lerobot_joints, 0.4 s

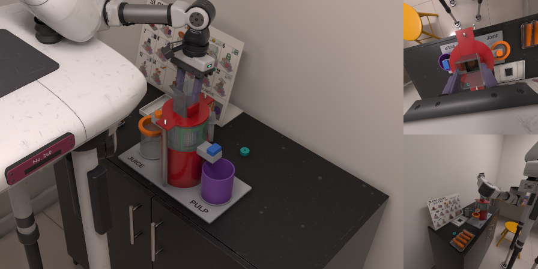R joints -65 105 69 123 56 103 116, 568 -2 307, -18 0 -98, 0 100 0, 46. Torso joints 670. Base. Camera -380 -844 1267, 58 48 -66, 67 -74 5
{"j1.pos": -64.7, "j2.pos": 105.0, "j3.pos": 68.6, "j4.pos": 122.6, "j5.pos": 56.2, "j6.pos": 103.5, "j7.pos": 115.6, "grip.pos": 42, "t1.pos": 670.1, "forward.pos": 0.0, "left.pos": 0.0, "turn_left.pos": 0.0}

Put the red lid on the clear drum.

{"j1.pos": -64.8, "j2.pos": 104.8, "j3.pos": 68.8, "j4.pos": 122.7, "j5.pos": 56.5, "j6.pos": 103.3, "j7.pos": 115.6, "grip.pos": 52, "t1.pos": 670.1, "forward.pos": 0.0, "left.pos": 0.1, "turn_left.pos": 0.0}
